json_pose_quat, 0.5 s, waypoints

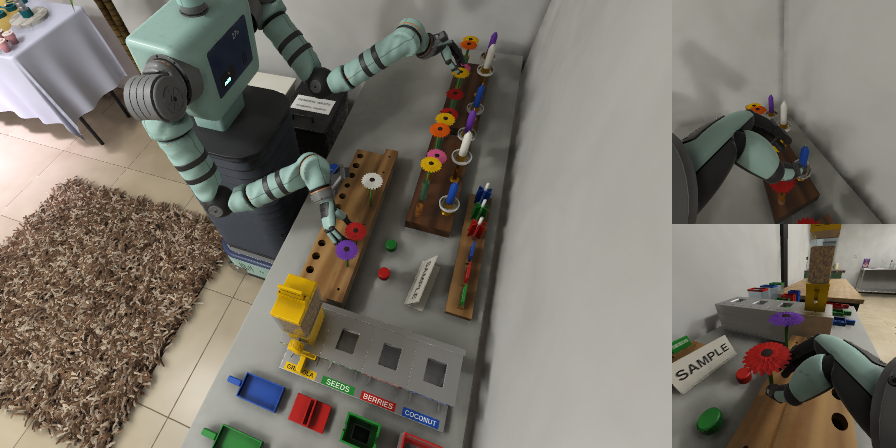R 508 -267 97, 71 0 -71, 0 -100 0, 20, tips 12 23 104, 17 55 105, 4 55 105. L 660 284 259, 71 -6 -70, -7 -100 0, 29, tips 12 -19 105, 18 -60 106, 3 -60 105. Base. Camera 693 -711 898, -25 49 -84, 94 35 -7
{"right": {"position": [0.508, -0.267, 0.097], "rotation": [0.001, 0.923, -0.001, 0.384], "gripper": 0.020, "thumb": [0.012, 0.023, 0.104], "index": [0.017, 0.055, 0.105], "middle": [0.004, 0.055, 0.105]}, "left": {"position": [0.660, 0.284, 0.259], "rotation": [0.016, 0.921, -0.033, 0.388], "gripper": 0.029, "thumb": [0.012, -0.019, 0.105], "index": [0.018, -0.060, 0.106], "middle": [0.003, -0.060, 0.105]}, "base": [0.000, 0.000, 0.000]}

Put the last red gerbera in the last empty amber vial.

{"right": {"position": [0.519, -0.267, 0.086], "gripper": 0.003, "thumb": [0.013, 0.030, 0.104], "index": [0.017, 0.045, 0.105], "middle": [0.004, 0.045, 0.105]}, "left": {"thumb": [0.013, -0.019, 0.105]}}
